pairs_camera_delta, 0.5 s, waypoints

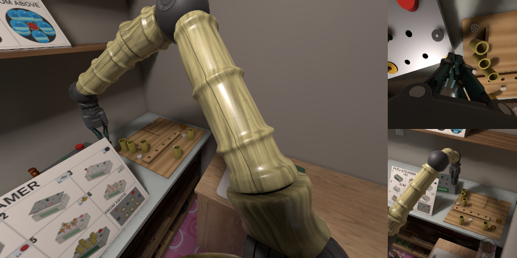R -427 49 675, 0 83 56, 80 -34 50, 4. Base. Camera 572, 0 -83 -56

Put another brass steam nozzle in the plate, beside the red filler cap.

position x=-101 y=+30 z=-35 rotation rx=+0.1 ry=-0.2 rz=+0.2 grip=-4 | base forward=+0 left=+0 turn_left=+0.0
